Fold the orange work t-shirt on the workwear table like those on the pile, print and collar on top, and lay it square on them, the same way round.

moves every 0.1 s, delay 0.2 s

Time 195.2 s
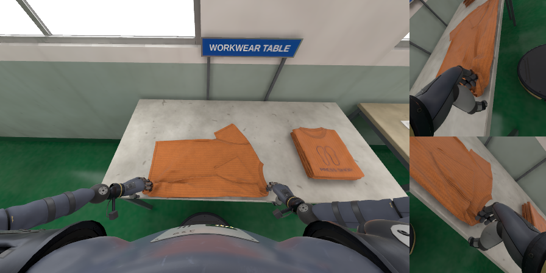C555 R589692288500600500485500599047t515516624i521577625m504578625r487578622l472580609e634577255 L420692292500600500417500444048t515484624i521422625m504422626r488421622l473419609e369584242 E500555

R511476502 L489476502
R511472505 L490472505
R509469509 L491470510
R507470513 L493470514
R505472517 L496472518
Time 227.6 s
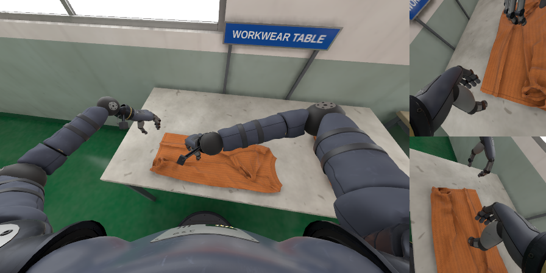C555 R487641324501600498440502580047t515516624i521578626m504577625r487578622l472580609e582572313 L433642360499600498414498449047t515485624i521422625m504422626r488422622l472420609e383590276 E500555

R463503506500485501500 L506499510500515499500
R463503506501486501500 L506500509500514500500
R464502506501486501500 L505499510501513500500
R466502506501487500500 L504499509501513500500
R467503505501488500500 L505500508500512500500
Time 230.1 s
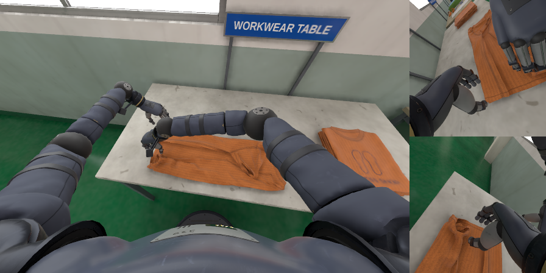C555 R442646331500600500405500532047t515516624i521578626m504577625r487579622l472580609e542577314 L440644372500600500400500505047t515485624i521422625m504422626r488422622l472420609e405587300 E500555

hold
hold
hold
R500505500
R500510500e500512496
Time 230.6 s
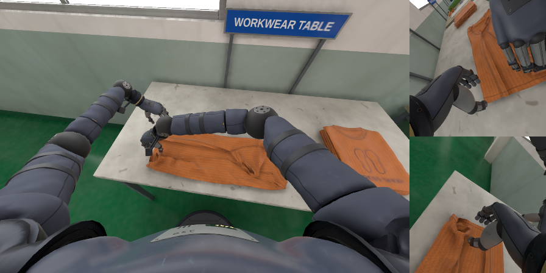C555 R442645332500600500405500532047t515516624i521578626m504577625r487579622l472580609e542577314 L440642372500600500400500505047t515485624i521422625m504422626r488422622l472420609e404587300 E500555

R500514499e501520493
R500516499e501523491
R500518499e500523490
R500519499501499500500e499523489
R500518500e499522488
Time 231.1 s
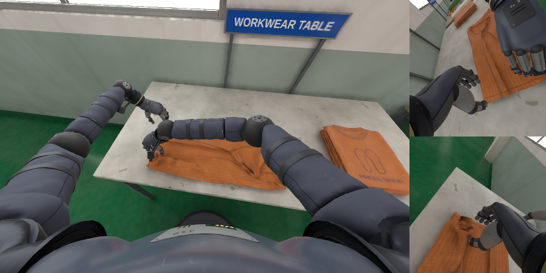C555 R442651331500600499405500532047t515516624i521578626m504577625r487579622l472580609e542584312 L440642372500600500400500505047t515485624i521422625m504422626r488422622l472420609e404587300 E500555

R500516500e498520488
R500514499e498516490
R499512499e498512492 L501500500
hold
R500502499
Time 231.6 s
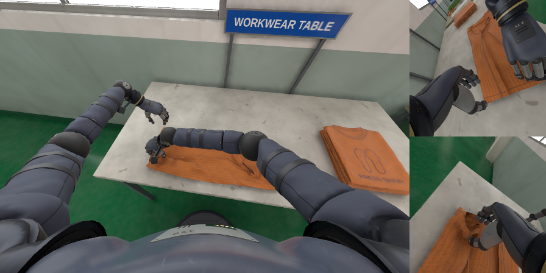C555 R442660331500600500405500531047t515516624i521578626m504577625r487579622l472580609e541595306 L440642372500600500400500505047t515485624i521422625m504422626r488422622l472420609e404587300 E500555

hold
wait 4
Rt500507500i500495500m500495500r500495500l500496500
hold
Rt500506500i500494500m500495500r500495500l500496500
Rt500505500i500494500m500495500r500495500l500495500
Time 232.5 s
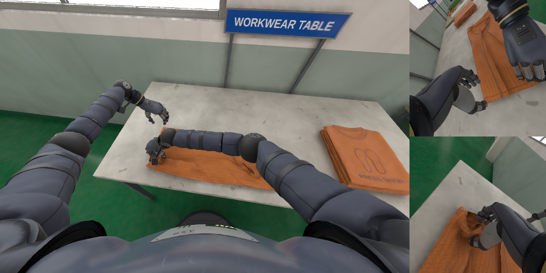C555 R442661331500600500405500531045t515517625i521577626m504576625r488578622l472579609e540596305 L440642372500600500400500505047t515485624i521422625m504422626r488422622l472420609e404587300 E500555

Rt500504500i500494500m500495500r500495500
Rt500504500i500494500m500495500r500495500l500495500
Rt500505500i500494500m500495500r500495500l500495500
Ri500494500m500495500r500495500l500495500
Rt499505500i500494500m500494500r500495500l500495500
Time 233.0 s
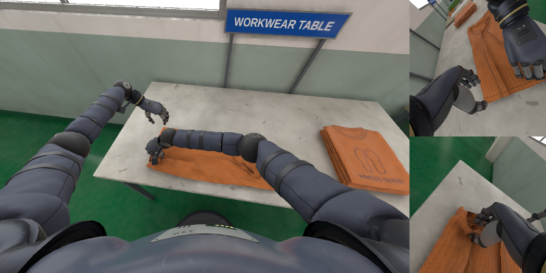C555 R442661331500600500405500531027t516525625i521567626m504568626r488569622l472572609e540596305 L440642372500600500400500505047t515485624i521422625m504422626r488422622l472420609e404587300 E500555

Rt499505500i500494500m500494500r500495500l500495500
Rt500505500i500494500m500494500r500495500l500494500
Rt500505500i500494500m500494500r500494500l500494500
Rt500506500i500493500m500494500r500494500l500494500
Rt500506499i500493499m500494499r500494500l500494500
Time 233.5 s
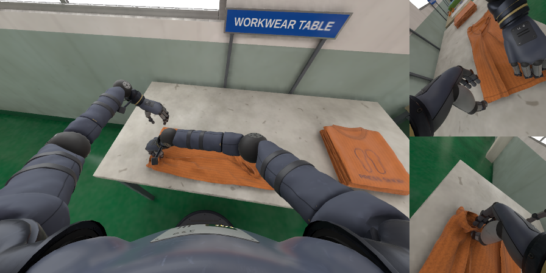C555 R442661331500600500405500531011t515532625i521558626m504559626r488561622l472563609e540596305 L440642372500600500400500505047t515485624i521422625m504422626r488422622l472420609e404587300 E500555

Rt500506499i500492498m500494499r500494500l501494500
Rt500507499m500494499r500494500l501494500
Rt500502500m500495500r500494500l500494500
Rt501505499i499496499m500499499r500495500l500495500
Rt501513496i499493497m500497498
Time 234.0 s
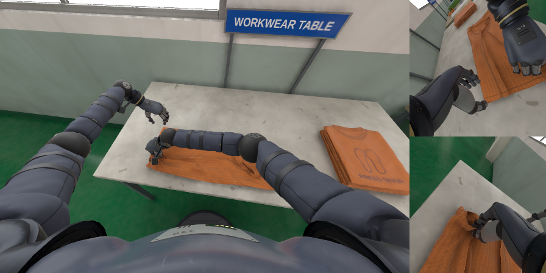C555 R442661331500600500405500531001t515536625i521551626m504552626r487552622l472554610e540596305 L440642372500600500400500505047t515485624i521422625m504422626r488422622l472420609e404587300 E500555

Rt502520493i499490496m500495497
Rt503523492i499488495m500493497
hold
hold
hold
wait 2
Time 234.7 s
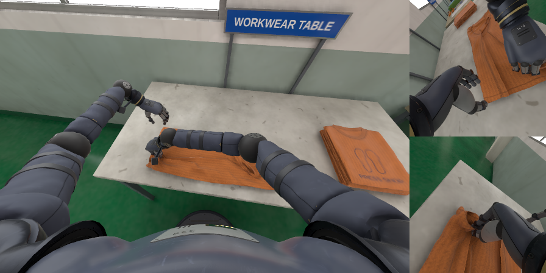C555 R442661331500600500405500531000t514535625i522548625m503551626r487547622l472549610e540596305 L440642372500600500400500505047t515485624i521422625m504422626r488422622l472420609e404587300 E500555

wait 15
R499497501
R498494501
R497492502500499500500
R496492502500498501500
R495492503500498501500
R494493504500498500500
R494494506
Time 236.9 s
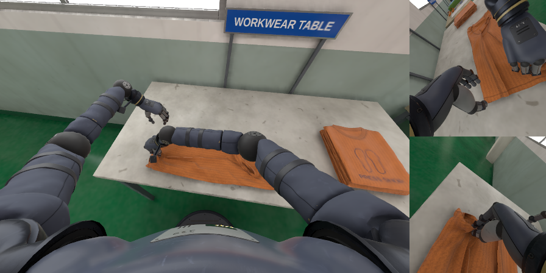C555 R440658332500600500405500530000t514536625i522548625m503551626r487547622l472549610e540595305 L440642372500600500400500505047t515485624i521422625m504422626r488422622l472420609e404587300 E500555

R494495506500499500500
R493497506500498500500
R493498506
R494499506500499500500
R495500505500499500500
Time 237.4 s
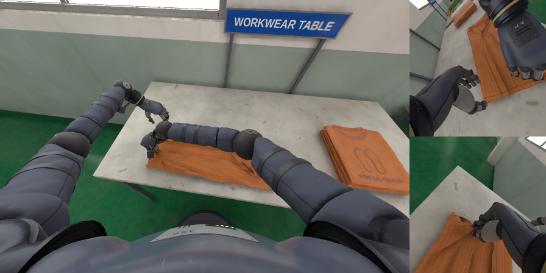C555 R437655335500600500404500527000t514536625i522548625m503551626r487547622l472549610e535592305 L440642372500600500400500505047t515485624i521422625m504422626r488422622l472420609e404587300 E500555

R497500502
hold
R500500500
hold
hold
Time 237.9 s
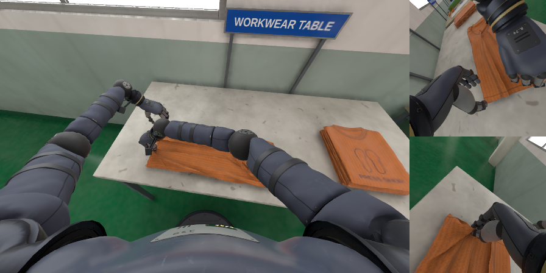C555 R435655337500600500403500526000t514536625i522548625m503551626r487547622l472549610e532592305 L440642372500600500400500505047t515485624i521422625m504422626r488422622l472420609e404587300 E500555

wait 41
Re499492504
Re499487506
Re499489505
R498501499
R497502498
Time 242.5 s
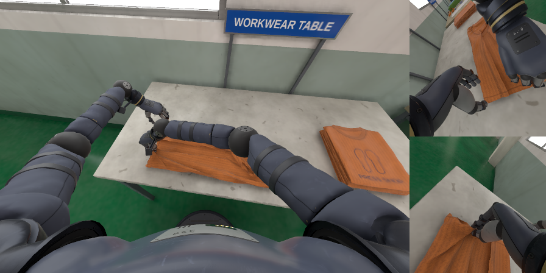C555 R435656337500600500403500526000t513536625i522548625m503551626r487547622l472549610e531589306 L440642372500600500400500505047t515485624i521422625m504422626r488422622l472420609e404587300 E500555

R496503496500499500500e497507495
R496504495e497509494
R496505494
R496506495500499500500
R497508495
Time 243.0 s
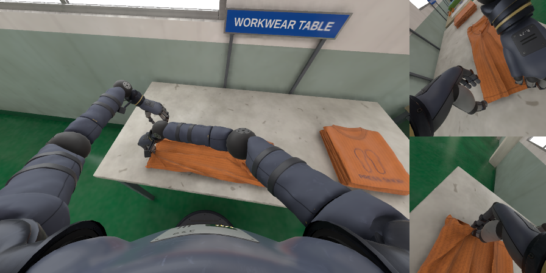C555 R433657335500600500403500525000t513536625i522548625m503551626r487547622l472549610e530590305 L440642372500600500400500505047t515485624i521422625m504422626r488422622l472420609e404587300 E500555

R498508495
R499507496
R499506496
hold
hold
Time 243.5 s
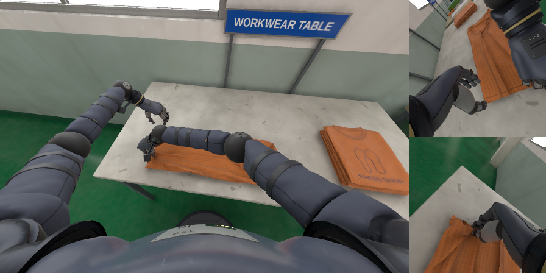C555 R432661333500600500403500524000t513536625i522548625m503551626r487547622l472549610e528592303 L440642372500600500400500505047t515485624i521422625m504422626r488422622l472420609e404587300 E500555

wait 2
R500500500500499500500t503519494i498494498m501497498r500503500l499503500
Rt502503498i500509502m501510500r499514502l496513502
Rt502484499i500525502m500525501r499531502l499528501
Rt502476499i500527500m500527500r499528499l501526500
Rt501475499i498521499m500518499r501518498l502517498
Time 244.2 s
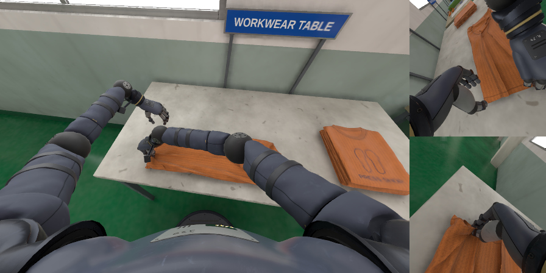C555 R432661332500600500403500523000t513537625i522551626m504554626r487551623l471553610e528593302 L440642372500600500400500505047t515485624i521422625m504422626r488422622l472420609e404587300 E500555

Rt500487499i499512498m501508498r501508498l502509498
Rt500497500l501505499
Rm500501500
Ri500501500
hold
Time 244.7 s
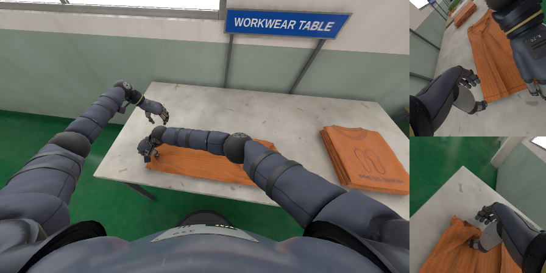C555 R432661332500600500403500523053t515512624i521579625m504580625r487581622l472582609e528593302 L440642372500600500400500505047t515485624i521422625m504422626r488422622l472420609e404587300 E500555

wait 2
R500496500
R501493499
R501490498
R502489497
R504490496500500499500
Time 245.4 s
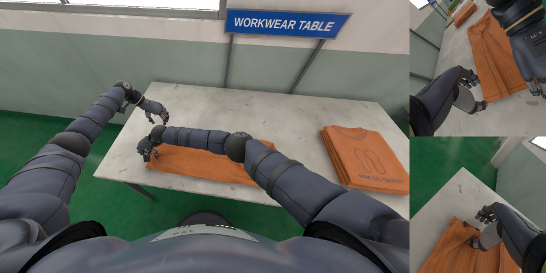C555 R432659332500600500403500523052t515513624i521581625m504580625r487581622l472583609e529592303 L440642372500600500400500505047t515485624i521422625m504422626r488422622l472420609e404587300 E500555

R505491494
R505492493
R505494493
R505496493499500499500
R505497494
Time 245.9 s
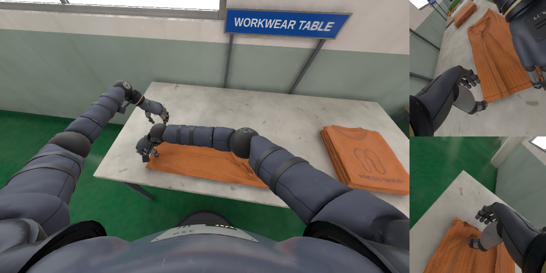C555 R434654329501600500403501523052t515513624i521581625m504580625r487581622l472583609e533591306 L440642372500600500400500505047t515485624i521422625m504422626r488422622l472420609e404587300 E500555

hold
R501500499
hold
R500500499
hold
R500501499 L500503499
R499502499 L500507499500500499500
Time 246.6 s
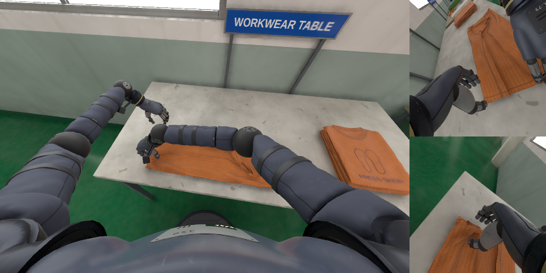C555 R435654327502600499403502523052t515513624i521581625m504580625r487581622l472583609e535590306 L440642372500600500400500505047t515485624i521422625m504422626r488422622l472420609e404587300 E500555

R498502499 L500510498500501499500
R498503499 L500511498500501499500
R498504499500499500500 L500513498500501498500
R498505499 L501514498500501498500
R499506499500499499500e497507495 L500515498500501499500
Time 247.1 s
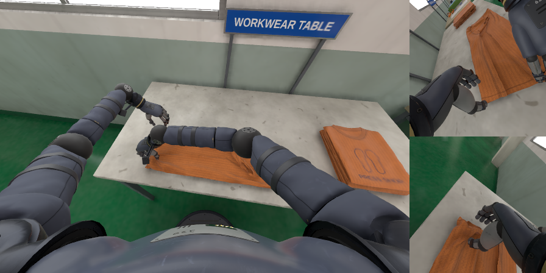C555 R435655327502600499403502523052t515513624i521581625m504580625r487581622l472583609e534591306 L440646371501600500400501506047t515485624i521422625m504422626r488422622l472420609e405589299 E500555

R499506499e496508494 L500515498499501499500
R499507498e497506495 L500515498499501498500
R499507499 L501514498500501498500
R499508499 L501514497500501498500
R499508499500499500500 L500514497
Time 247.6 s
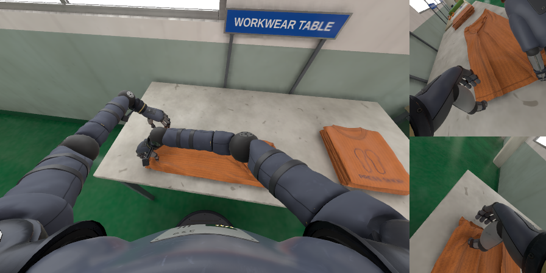C555 R434658326503600499402503522052t515513624i521581625m504580625r487581622l472583609e532594304 L440654370505600499400505507047t515485624i521422625m504422626r488422622l472420609e409591300 E500555

R500509499 L500513498500501499500
R500508499501499499500 L500512498500501499500
R500507500 L501510498500501499500
R500506500 L500508499500501499500
L500505499
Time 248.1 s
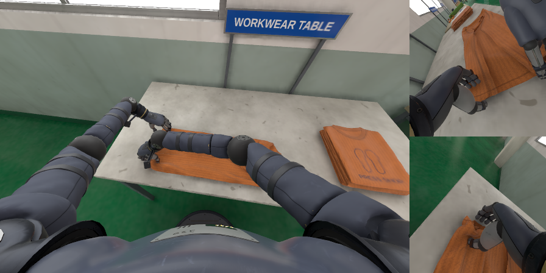C555 R434662325503600500402503521052t515513624i521581625m504580625r487581622l472583609e531595302 L440662369508600499401508509047t515485624i521422625m504422626r488422622l472420609e413593301 E500555

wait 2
Lt500499500m499499499
L500501500
hold
Lt499498500
hold
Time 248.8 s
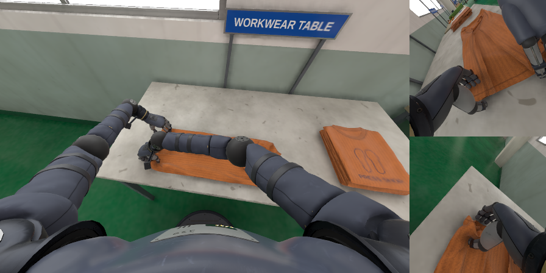C555 R433664326504600500402504520053t515513624i521581625m504580625r487581622l472583609e530596301 L440664369508600499401508510048t515485624i521422625m503422625r488422622l472420609e414594302 E500555

Rt501501501
Lm501500501
hold
hold
Rt501501500
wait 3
Lt499498499m499501499
Rt501501499
Lt499498500
Lt500498500
hold
Rt502501500 Lt500499500m501499501
L500501500
hold
hold
Rt501501501
hold
Lt500500501
Lm499500500
hold
Rt501501500 Lt501501500
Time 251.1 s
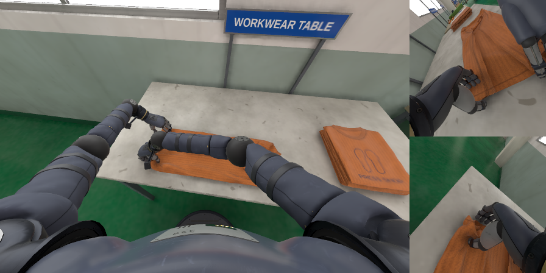C555 R433664326504600500402504520052t515513625i521581625m504580625r487581622l472583609e530596301 L440664369508600499401508510046t515483625i521422625m504422625r488422622l472420609e414594302 E500555

hold
Lm501500500
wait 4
R501502500t500505500i500495500m500495500r500495500l500495500 L501501500t500495500i500505500m500505500r500505500l500504500
R502502499 L502502500
R503502499i500495500m500495500r500495500l500495500 L503502499i500505500m500505500r500506500l500504500
R503502500t500505500i500496500m500495500r500495500l500495500 L503502499t500494500i500505500m500505500r500506500l500504500
R503502500t501505500i500496500m500495500r500495500l500495500 L503502500i500505500m500505500r500506500l500505500
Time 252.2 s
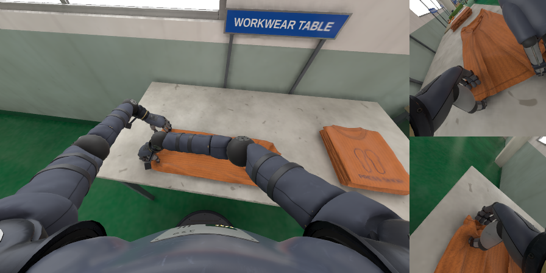C555 R434664326504600500402504520046t514515625i521576625m504576625r487577622l472578609e530596302 L441664369508600499401508510041t515482625i521426625m504426626r488426622l472423609e414594302 E500555

R503502500i500496500m500495500r500495500l500495500 L503502500t500494500i500505500m500505500r500506500l500505500
R504502500t501505500i500496500m500495500r500495500l500495500 L504503499t500493499i500505500m500506500r500506500l500505500
R504502500t501505500i500496500m500495500r500495500l500495500 L503503499t500492499i500505500m500506500r500506500l500505500
R503502500t501505500i500496500m500495500r500495500l500495500 L503503500i500505500m500506500r500506500l500505500
R503502500t500505500i500496500m500495500r500494500l500495500 L503503500t500494500i500505500m500506500r500506500l500506500
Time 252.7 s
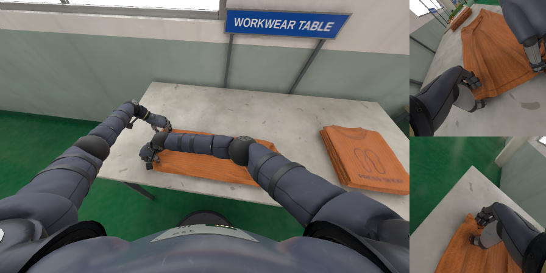C555 R436664325504600500402503520033t515521625i521570625m504569625r487569622l472570609e532596302 L442664369508600499401508510031t515479625i521433625m504433626r488435622l472431609e414594302 E500555

R503502500t500505500i500496500m500495500r500494500l500494500 L503502500t500494500i500506500m500506500r500506500l500506500
R504503500t500506500i500496500m500494500r500494500l501494500 L502502500t500494500i500506500m500506500r500506499l501506500
R504503500t501506500i500495500m500494500r500494500l501494500 L502503500t500493500i500506500m500506500r500506499l501506500
R504503500t500506500i500495500m500494500r500494500l500494500 L502503500t500493499i500507499m500506499r500506500l500506500
R504503500t500506500i500495500m500494500r500494500l500495500 L502503500t500493499i500507499m500506499l500506500
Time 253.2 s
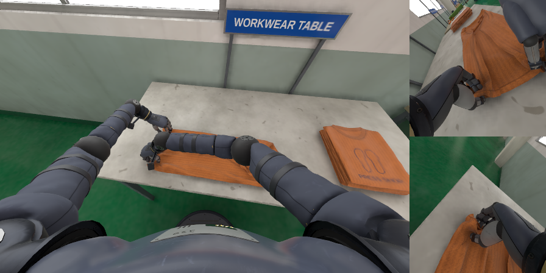C555 R437664325503600500402503520021t515527625i521565625m504561626r487561622l472562609e534597303 L444664369509600499401509510016t515472625i521441626m504441626r488445622l472440609e415595301 E500555

R503503500t500507500i500495500m500493499r500494500l500495500 L501503500t500493499i500506499m500506499r500505500l500506500
R503503500t500507500i500494500m500493499r500494500l500494500 Li500505500m500505500l500506500
R504503500t500508499i500494500m500493499r500494500l500494500 Lt500494500i500505499m500505500l500505500
Rt500509499i500493499m500493499r500495499l500495500 Lt500498499i500506498m500500499
Rt500503499i500493499m500493499 Lt501490497i499505498m500503498r500501500
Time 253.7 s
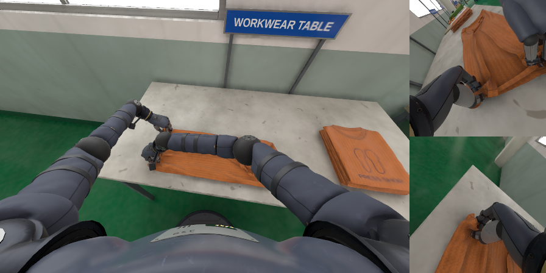C555 R438663325503600500402503520008t515533625i521558626m504554626r487551622l472553610e536597303 L445664368509600499401509510005t515467625i521448626m504447626r488452622l472449610e414595301 E500555

Ri500493499 Lt502482495i499509497m500506498
Ri500493499m501497499 Lt502478493i498511496m500507498
Ri499492498m501498498
Rt501511497i499495498m501495497 L499503500i498512495m500507497
Rt501518495i499492497m501493497
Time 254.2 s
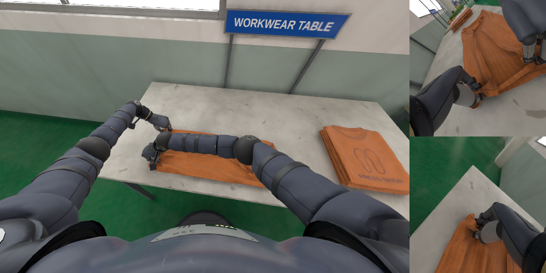C555 R438663325503600500402503520004t515532625i522553626m504550627r487548621l472549610e536597303 L445663368509600499401509510002t514465625i521448626m504447626r488453622l472451610e415595301 E500555

Rt502524492i499490495m501491496 Lt503480493
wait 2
R502499500 L499499501
R502494500 L499493501500499501500
R501489500499500500500 L500488501
R500484500i499491496 L501484500500500502500
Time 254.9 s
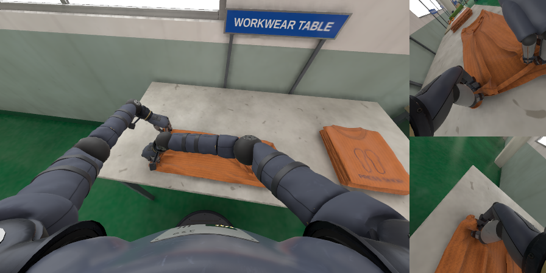C555 R439663325503600500402503520003t515533625i521550626m504550627r487548621l472549610e537597303 L445663368509600499401509510002t514464625i520448626m503448626r488453622l472451610e414595301 E500555

R500482499500500501500 L500482499500500502500
R501482499 L500482500501500502500
R501482500 L500482500
R500483500499500500500 L501483500500500501500
R500486500 L501486500e493493500
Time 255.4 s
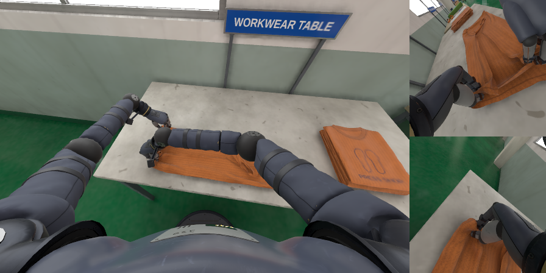C555 R439655324502600500402502520003t515533625i522550625m504551627r487548621l472549610e539594305 L445655368505600500401505510001t514464625i520448626m503448626r488453622l472451610e409594299 E500555

R500489500 L500489500500499501500
R500493500 L500493500
L500498500500500501500
hold
L500500500
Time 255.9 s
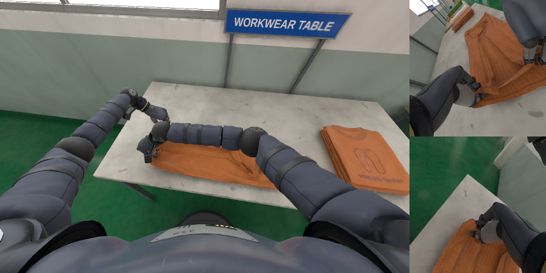C555 R439648324502600499402503520003t515533625i522550625m504551627r487548621l472549610e540591307 L445648368504600500400504509001t514464625i520448626m503448626r488453622l472451610e405591298 E500555

hold
hold
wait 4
R500493499e502494503 L500493500
R500485499 L500485500
R500480499 L500480500
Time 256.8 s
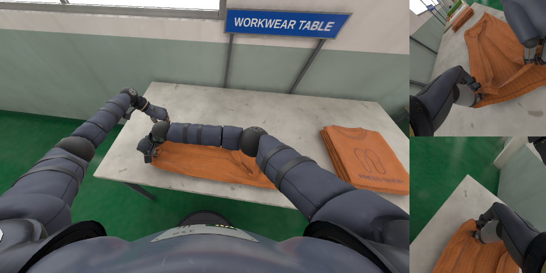C555 R439648324502600499402503520003t515533625i522550625m504551627r487548621l472549610e540591307 L445648368503600500400503509001t514464625i520448626m503448626r488453622l472451610e406591298 E500555

R500479499500501501500 L501478499
R500477500 L501476499
R501475500 L501475499
R500472499 L501473500500499501500
R500472499e502479509 L501471500
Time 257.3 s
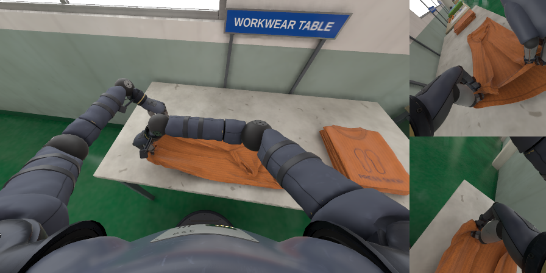C555 R439637324501600499402502521003t515533625i522550625m504551627r487548621l472549610e541587310 L445637368503600500400503509001t514464625i520448626m503448626r488453622l472451610e403588298 E500555

R501471499500501500500e503470512 L501471499
R502471499 L501471499
R501471499e502480506 L502470499
R501470499500500501500e502474507 L502471499
R502470499e503473507 L502471499500499501500
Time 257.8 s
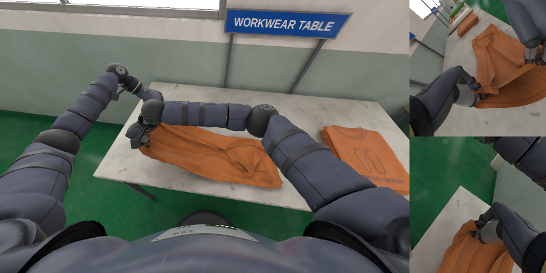C555 R439621323501600499402502522003t515533625i522550625m504551627r487548621l472549610e542576314 L446621368502600500400502508001t514464625i520448626m503448626r488453622l472451610e400583299 E500555

R502472498e502478505 L502472499
R502473499500501500500e502477504 L503472499
R502473499e503472504 L503473499
R503475499e503476503 L503474499e500488504
R503476499e503478501 L503475499e500486504
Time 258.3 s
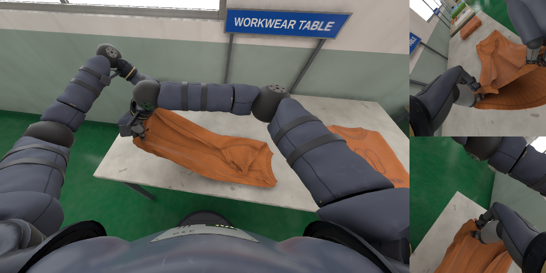C555 R440605323500600500403501523003t515533625i522550625m504551627r487548621l472549610e544562318 L447605367501600500400501507001t514464625i520448626m503448626r488453622l472451610e399577301 E500555

R502477499e503475501 L502477499500500501500e501491502
R502480498500501500500e503480500 L502481498e501491504
R502481498e504488500 L503481499
R502482499500500501500e503490500 L503483500500499500500
R503486499e503489500 L503486499
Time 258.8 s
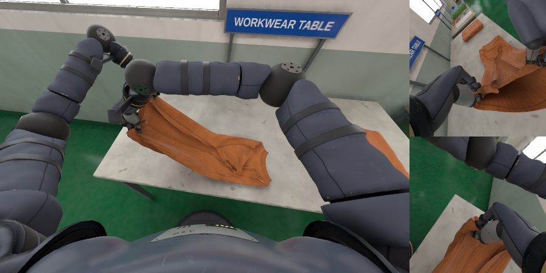C555 R442593322500600500403500524003t515533625i522550625m504551627r487548621l472549610e545550318 L448593367500600500400500507001t514464625i520448626m503448626r488453622l472451610e399572303 E500555

R502488500e503486499 L502488499
R501493500e501490499 L501492499
Re500498500
hold
hold
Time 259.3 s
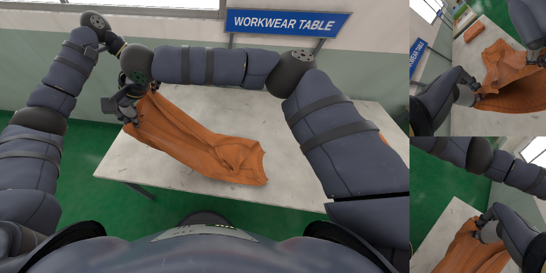C555 R443587322500600500403500523003t515533625i522550625m504551627r487548621l472549610e546543318 L449586366501600500400501507001t514464625i520448626m503448626r488453622l472451610e399568304 E500555

hold
hold
R500499499501500500500 L500499500
hold
hold
hold
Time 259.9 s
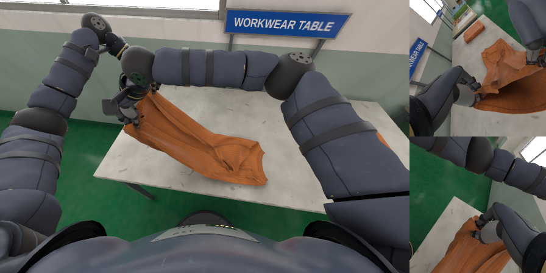C555 R443588322500600500403500523003t515533625i522550625m504551627r487548621l472549610e547544318 L449587366501600500400501507001t514464625i520448626m503448626r488453622l472451610e399568304 E500555

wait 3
R501500500 L501499499
R507500498 L505500498500499501500
R513500496500499500500 L511501496
R518501495 L516501495500499500500
R521501494499498500500 L519501495500498500500
R523501493 L520501494500497500500
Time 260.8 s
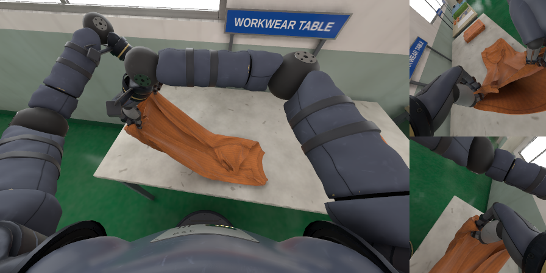C555 R445588321500600500403500523003t515533625i522550625m504551627r487548621l472549610e550544319 L452588366500600500400500506001t514464625i520448626m503448626r488453622l472451610e400569304 E500555

R525501493500498500500 L521502493
R525501493500497499500 L521502493500498500500
R525502492500497499500 L521501493500497500500
R524502493500498500500 L521501493
R522501494500498500500 L519502494500498500500
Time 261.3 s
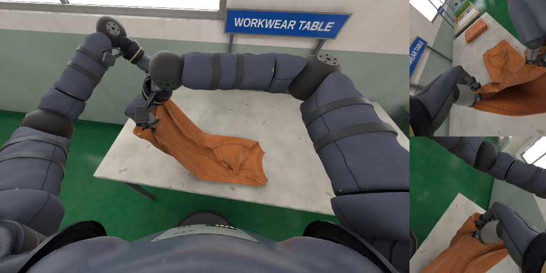C555 R458589318500600500402500519003t515533625i522550625m504551627r487548621l472549610e562546319 L462588362500600500400500502001t514464625i520448626m503448626r488453622l472451610e402571305 E500555

R519501494e518497497 L516502495500498500500
R515501495499498499500 L513501496
R508500497 L507500497500499500500
hold
hold
